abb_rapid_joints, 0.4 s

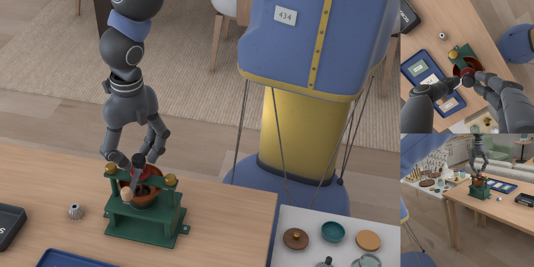R joints 128 34 -120 106 -74 28 7, 742 -189 224, 0 0 -100, -88 48 1, 30, tips 0 -27 177, 15 26 178, -15 26 178. Torso joints 526. Camera 1332 227 925, -68 -31 -67, -41 91 0
MoveAbsJ [128.2,33.6,-119.9,106.2,-74.5,27.9,6.6], vmax, fine, tool0;
g_MoveTo 30.3;
Set_thumb [0.0,-27.1,177.0];
Set_index [15.2,25.5,178.5];
Set_middle [-15.2,25.9,178.0];
Set_torso [525.8];

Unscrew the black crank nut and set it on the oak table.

MoveAbsJ [125.5,35.0,-115.7,106.0,-78.0,26.3,50.6], vmax, fine, tool0;
g_MoveTo 30.4;
Set_thumb [0.0,-27.2,177.0];
Set_index [15.2,25.6,178.4];
Set_torso [526.9];
